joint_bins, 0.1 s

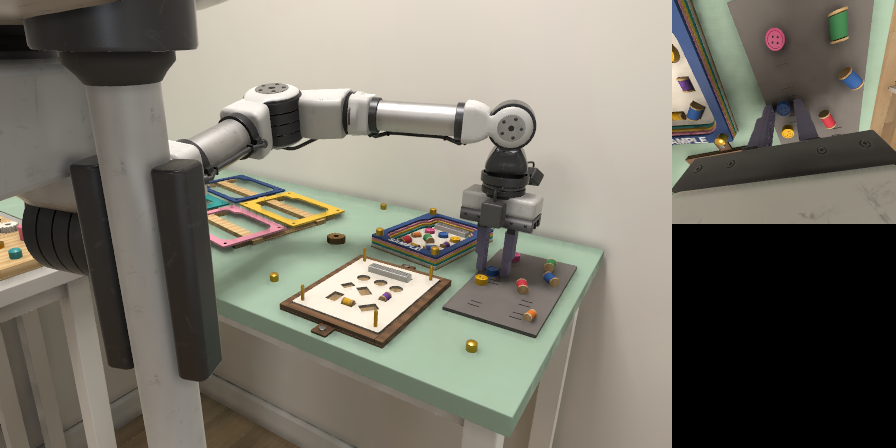R joints 7 101 91 87 78 89 -73, 594 -438 23, -1 0 -100, -36 -93 0, 28. Torso joints 542. Base. Camera -205 -377 371, 91 23 -35, 25 -97 1

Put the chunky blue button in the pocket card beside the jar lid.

128 128 128 128 128 128 128 23 128 128 128 128
